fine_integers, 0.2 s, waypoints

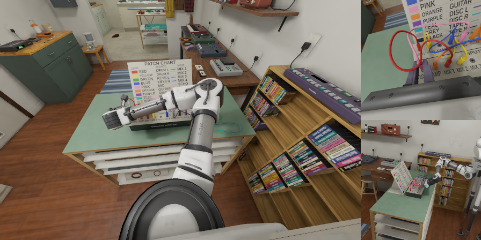R 756 202 878, 79 0 -62, 0 -100 0, 13. Base. Camera 248 -10 1357, 66 -8 -75, -12 -99 0
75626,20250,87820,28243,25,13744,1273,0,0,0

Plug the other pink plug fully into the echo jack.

75821,20375,87411,28186,37,13846,0,4,-3,0
